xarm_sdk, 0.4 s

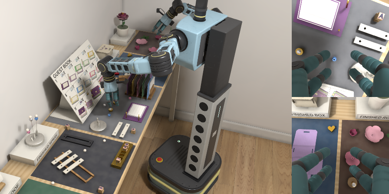R 453 -189 201, 52 25 -82, 42 -91 0, 33, tips 19 -24 131, 19 24 131, -19 24 131, -19 -24 131. L 210 494 114, -12 -8 -99, -63 77 1, 34, tips 19 25 131, 19 -25 131, -19 -24 131, -19 24 131. Base. Camera -727 1485 1147, 48 -65 -59, -78 -62 4
right.set_servo_cartesian([453.4, -188.6, 200.7, -179.7, -35.0, 24.9])
right.set_gripper_position(249)
right.move_thumb(18.6, -24.5, 130.9)
right.move_index(18.6, 24.4, 131.1)
right.move_middle(-18.6, 24.4, 131.1)
right.move_ring(-18.6, -23.9, 131.1)
left.set_servo_cartesian([209.5, 493.6, 114.2, 179.2, -8.4, -140.5])
left.set_gripper_position(255)
left.move_thumb(18.6, 24.9, 130.9)
left.move_index(18.6, -24.9, 130.8)
left.move_middle(-18.6, -24.4, 131.2)
left.move_ring(-18.6, 24.4, 131.0)
base.move(0.0, 0.0, 0.0)

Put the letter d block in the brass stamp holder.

right.set_servo_cartesian([453.9, -188.5, 200.5, -179.6, -35.0, 24.8])
right.set_gripper_position(247)
right.move_thumb(18.6, -24.6, 131.0)
right.move_index(18.6, 24.2, 131.2)
right.move_middle(-18.6, 24.2, 131.2)
right.move_ring(-18.6, -24.3, 131.2)
left.set_servo_cartesian([305.2, 402.4, 127.3, 179.9, -13.8, -177.4])
left.set_gripper_position(253)
left.move_thumb(18.6, 24.7, 130.9)
left.move_index(18.6, -25.4, 131.0)
left.move_middle(-18.6, -24.2, 131.1)
left.move_ring(-18.6, 24.5, 131.0)
base.move(-0.1, 0.1, 0.0)
